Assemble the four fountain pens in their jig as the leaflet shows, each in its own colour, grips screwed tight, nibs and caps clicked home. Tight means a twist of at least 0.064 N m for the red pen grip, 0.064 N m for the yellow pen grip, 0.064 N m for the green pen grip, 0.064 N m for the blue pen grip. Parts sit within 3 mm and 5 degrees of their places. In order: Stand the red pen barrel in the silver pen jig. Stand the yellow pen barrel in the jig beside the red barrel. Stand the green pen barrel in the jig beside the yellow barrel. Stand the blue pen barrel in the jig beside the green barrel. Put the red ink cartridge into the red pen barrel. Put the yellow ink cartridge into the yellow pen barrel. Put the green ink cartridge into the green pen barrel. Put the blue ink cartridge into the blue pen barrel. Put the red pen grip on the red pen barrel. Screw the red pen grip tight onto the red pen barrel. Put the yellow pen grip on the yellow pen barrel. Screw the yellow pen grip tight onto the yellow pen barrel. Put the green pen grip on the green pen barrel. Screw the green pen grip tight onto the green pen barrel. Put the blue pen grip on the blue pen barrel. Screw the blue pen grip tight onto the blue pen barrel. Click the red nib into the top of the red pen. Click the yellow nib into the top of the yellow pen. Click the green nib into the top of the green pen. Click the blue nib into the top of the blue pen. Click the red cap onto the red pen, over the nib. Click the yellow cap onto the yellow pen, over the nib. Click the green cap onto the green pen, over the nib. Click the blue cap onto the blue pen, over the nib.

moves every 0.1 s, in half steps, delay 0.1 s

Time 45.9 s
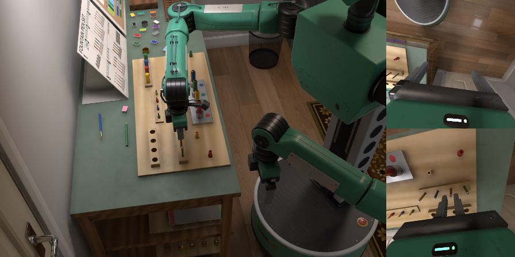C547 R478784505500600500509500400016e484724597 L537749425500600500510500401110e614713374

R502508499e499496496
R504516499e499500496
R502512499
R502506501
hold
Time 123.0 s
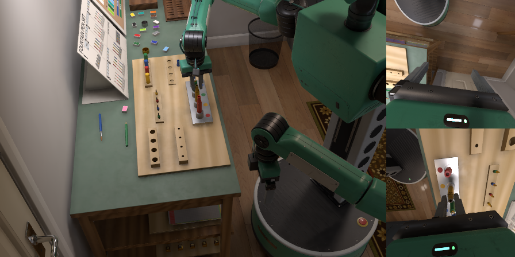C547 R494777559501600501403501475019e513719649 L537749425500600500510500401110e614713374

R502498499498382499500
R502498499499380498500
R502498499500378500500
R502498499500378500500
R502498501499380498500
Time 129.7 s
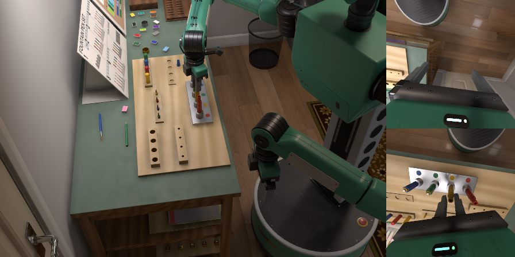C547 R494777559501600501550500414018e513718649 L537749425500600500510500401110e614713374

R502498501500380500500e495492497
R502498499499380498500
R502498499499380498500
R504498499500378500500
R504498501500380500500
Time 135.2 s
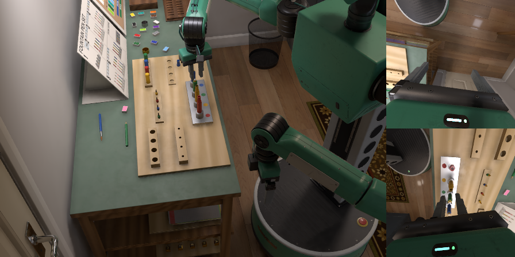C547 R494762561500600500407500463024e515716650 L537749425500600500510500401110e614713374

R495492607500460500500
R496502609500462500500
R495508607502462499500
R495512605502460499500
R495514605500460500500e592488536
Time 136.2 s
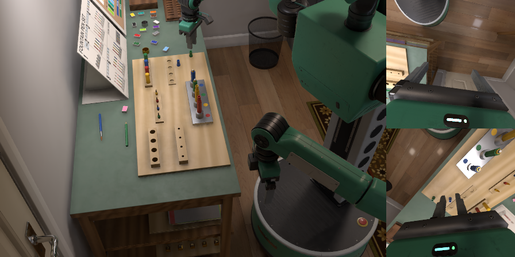C547 R491769617500600500454500411024e562709674 L537749425500600500510500401110e614713374

R496548595501460502500e538494504
R495550593500460500500e535498505
R496560582501460502500e515496500
R498572567502462501500e504500501
R500570535501462502500e489502499
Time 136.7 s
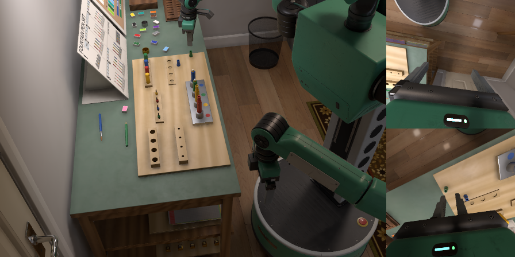C547 R489784641499600500489500401024e573707675 L537749425500600500510500401110e614713374

R501562512501464502500e480504497
R502538499501476502500e485504498
hold
hold
hold
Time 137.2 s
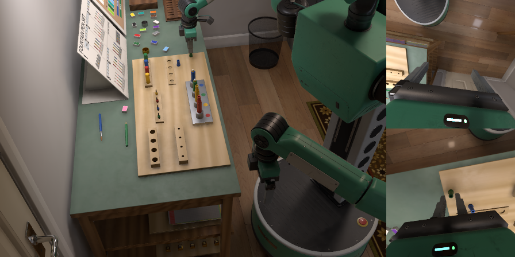C547 R489795644499600500510500401024e571708675 L537749425500600500510500401110e614713374

R504512499500500500500
R504526499499498498500
R504526499
R502514499500500500500
R504504499
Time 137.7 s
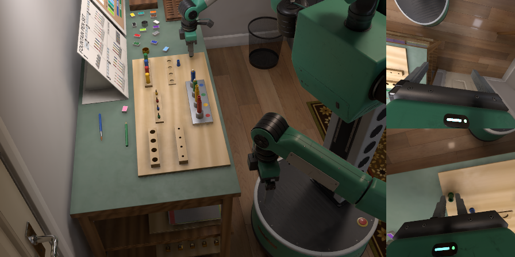C547 R489800644500600500511500401024e569708675 L537749425500600500510500401110e614713374

hold
hold
hold
R502498499500500500476
hold
hold
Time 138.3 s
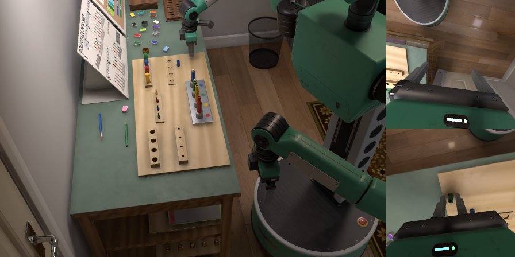C547 R489800644499600500511500401019e568708675 L537749425500600500510500401110e614713374

hold
R502494499
R502484499
R501470496500494500500
R502462479500458500500e507502502
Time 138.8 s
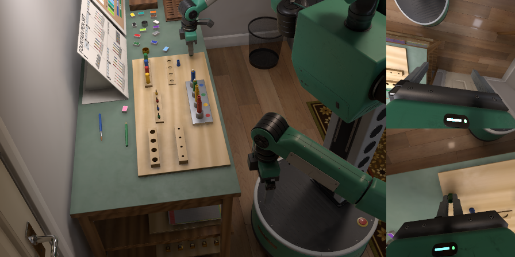C547 R489798644499600500511500401012e569707675 L537749425500600500510500401110e614713374

R505458459500420500500e496502499
R506462442501402502500e487500498
R505466432500398500500e479498498
R506466427500400500500e472502496
R506466427498398501500e472504496
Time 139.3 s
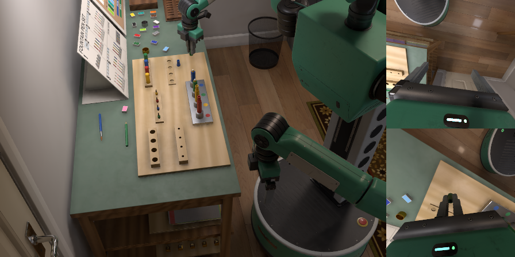C547 R490789631499600500576500435012e568707675 L537749425500600500510500401110e614713374

R507468429498398501500e469506494
R505466430500398500500e463504494
R507468429500400500500e458510491
R507466429500398500500e455510490
R507468429500398500500
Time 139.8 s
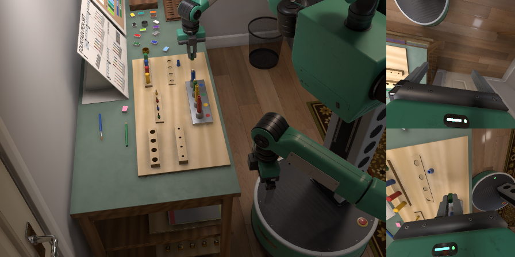C547 R491781612500600500597500523012e560708673 L537749425500600500510500401110e614713374

R504466428498398501500
R506468427498398501500
R506472427500398500500
R506480426501400502500
R505486424500400500500
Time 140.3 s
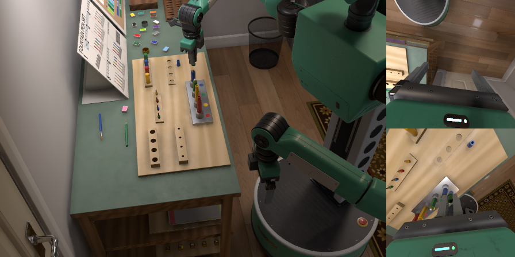C547 R491773593500600500539500592012e546710669 L537749425500600500510500401110e614713374

R508490425500398500500
R506494427500398500500
R505502445498398501500
R504508463498406501500
R503508482498440501500
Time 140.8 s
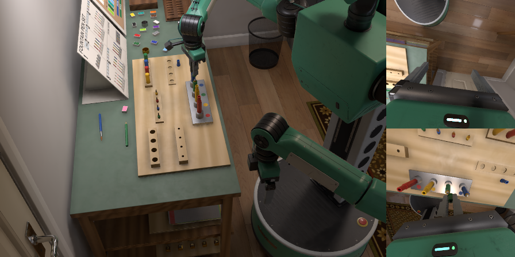C547 R492773575500600500449500586012e529714661 L537749425500600500510500401110e614713374

R503502495500478500500
hold
hold
R502506499502500499500
R502512499
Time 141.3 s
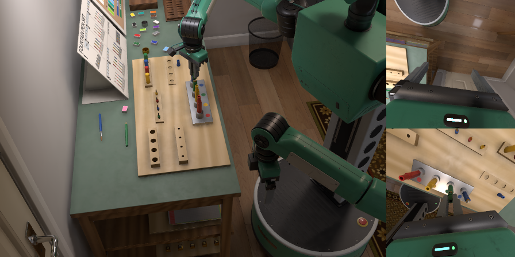C547 R492773574500600500435500576012e527714659 L537749425500600500510500401110e614713374

R502514499502500499500
R502508499
R504506499
R504504499
hold
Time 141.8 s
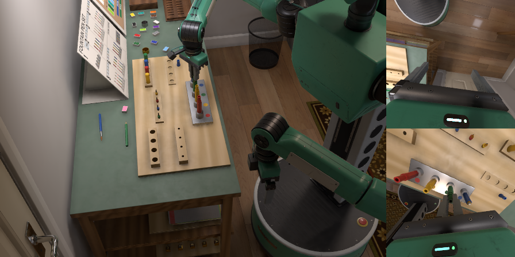C547 R492777574500600501435499576012e526715659 L537749425500600500510500401110e614713374

R502500499
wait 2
R502500499501546502500
R502500499501592502500
R502500499501614502500
R502500499501618502500
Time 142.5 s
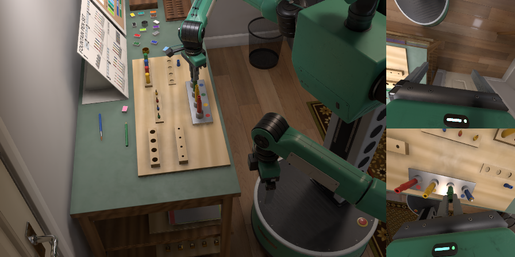C547 R492777573500600501461499592012e526715659 L537749425500600500510500401110e614713374

R502500499501616502500
R502500499501614502500
R502500499501616502500
R502500499501618504500
R502500499501616504500
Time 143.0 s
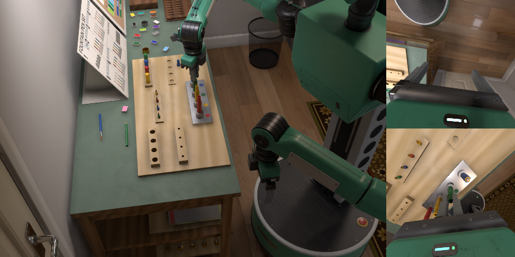C547 R492777574501600501561499579012e526715659 L537749425500600500510500401110e614713374

R502500499501616502500
R500500500501618502500
R500500500501616502500
R502500499501616502500
R502500499501616502500
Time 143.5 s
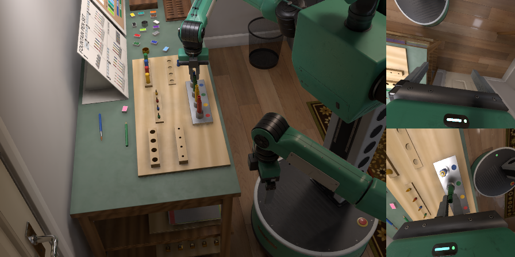C547 R492777574500600501599500485012e526715659 L537749425500600500510500401110e614713374

R502500499501616502500
R500500500502616501500
R500500500502616501500
R502500501501616504500
R502500501501616504500
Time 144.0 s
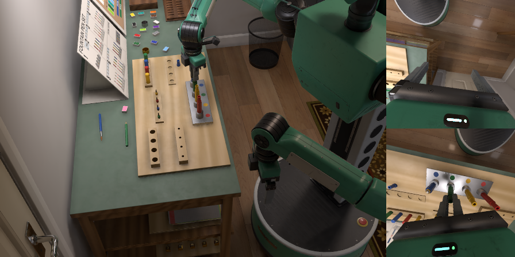C547 R492777573501600502536501407012e525715658 L537749425500600500510500401110e614713374

R502500501501614504500
R500500500501614502500
R500500500501616502500
R502500501502616501500
R502500501503616503500
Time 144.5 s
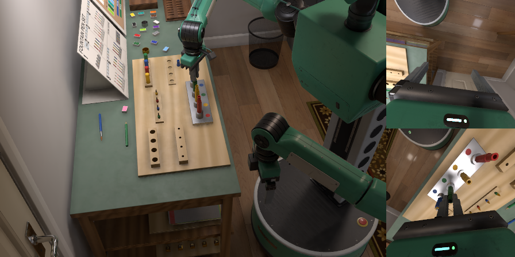C547 R492777573500600501437501423012e526715659 L537749425500600500510500401110e614713374

R502500501501616504500
R502500501501608502500
R502500501501568502500
hold
hold
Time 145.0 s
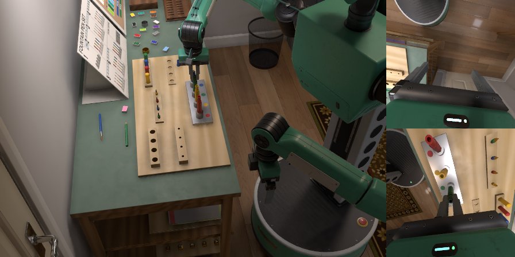C547 R492777574500600501400500504012e526715659 L537749425500600500510500401110e614713374

hold
R500500500502500499510
R500500500502500499507
hold
hold
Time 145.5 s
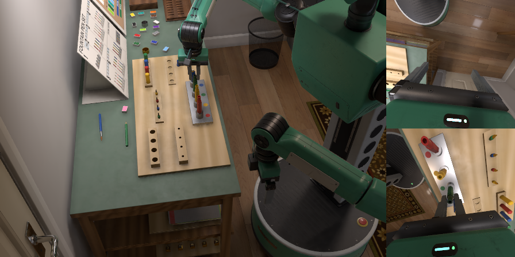C547 R492777574500600502400500506019e526715659 L537749425500600500510500401110e614713374

R504498499500472500500
R504498499500426500500
R502498499499392498500
R502496501499380498500
R502496501499380498500
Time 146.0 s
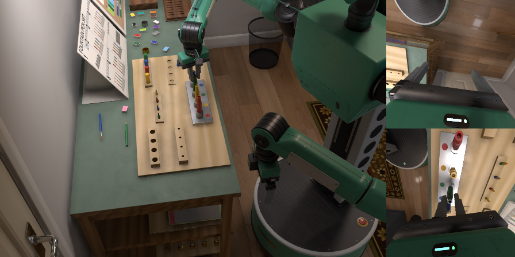C547 R492777573500600502413501451019e525715658 L537749425500600500510500401110e614713374

R502498499499380498500
R502498499499380498500
R502498499499380498500
R502498499499380498500
R504498499499380498500
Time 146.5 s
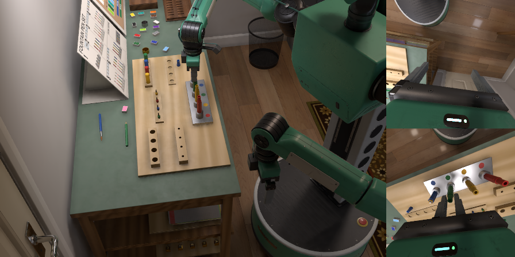C547 R492777574500600502504502400019e526715659 L537749425500600500510500401110e614713374

R502496499499380498500
R502496499499380498500
R502498501499378498500
R504498501499380498500
R502498499499380498500
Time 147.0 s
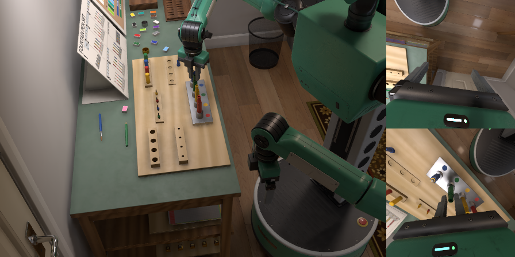C547 R492777574500600502591501458019e526715659 L537749425500600500510500401110e614713374

R502498499499378498500
R502498499499378498500
R502498499499380498500
R502498499499380498500
R502496499499380498500
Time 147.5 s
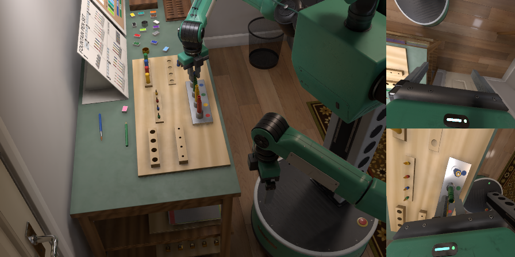C547 R492777574501600502578498562019e526715659 L537749425500600500510500401110e614713374

R502496499500380500500
R504498501498378499500
R504498501499406498482
R502498499500452500500
hold
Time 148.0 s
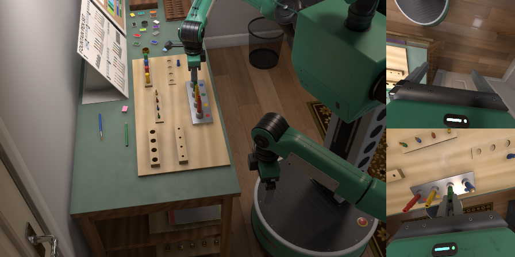C547 R492777574500600502494498600012e526715659 L537749425500600500510500401110e614713374

R502498499
R502498499500526500500
R502498499501574502500
R502498499501608502500
R502498499501618504500
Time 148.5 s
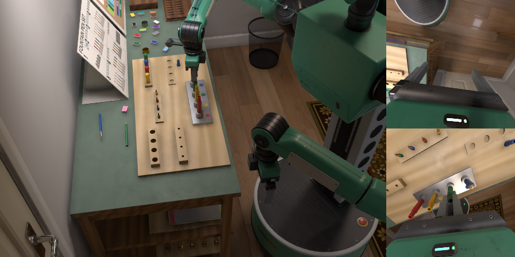C547 R492777574501600502526498597011e526715658 L537749425500600500510500401110e614713374

R502498499501620504500
R502498499501620504500
R502498499501620504500
R502498499501620504500
R500498500501622502500
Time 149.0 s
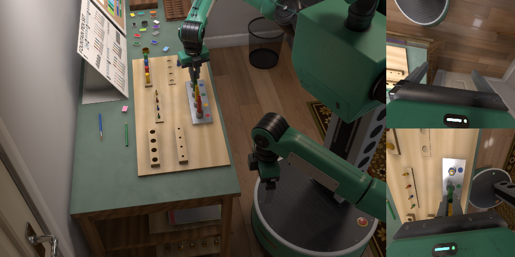C547 R492777573500600502598499521011e526715659 L537749425500600500510500401110e614713374

R500498500501622502500
R502498499501620504500
R502498499501620504500
R502498501501620504500
R501498502501620502500
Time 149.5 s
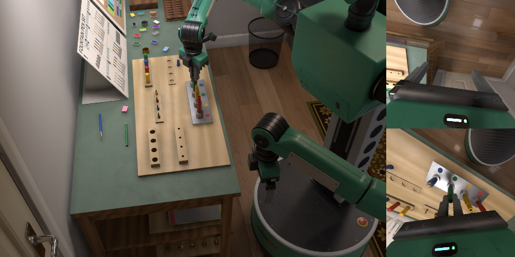C547 R492777573500600502562501422011e526715659 L537749425500600500510500401110e614713374

R500498500501620502500
R502498499502622501500
R502498499503620503500
R502498501501620504500
R502498501501620504500
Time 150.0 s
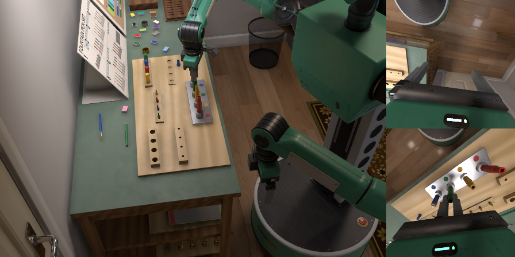C547 R492777573501600502459502409011e526715658 L537749425500600500510500401110e614713374

R502498501501620504500
R502498499502622501500
R502498499502622501500
R502498501501594502500
R502498501501546502500
